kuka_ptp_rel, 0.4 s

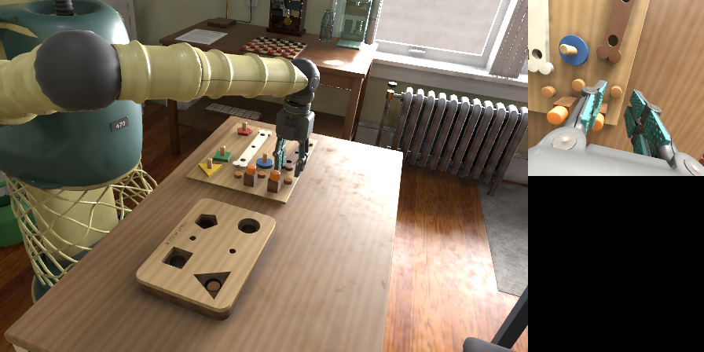R joints 113 13 73 98 111 77 -20, 672 145 66, 0 0 -100, 99 15 0, 42. Torso joints 424. Camera 1048 -632 597, -42 72 -55, 84 54 6

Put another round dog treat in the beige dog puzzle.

PTP_REL {A1 -1.33, A2 -0.29, A3 -1.53, A4 0.57, A5 -1.59, A6 -2.00, A7 2.53}
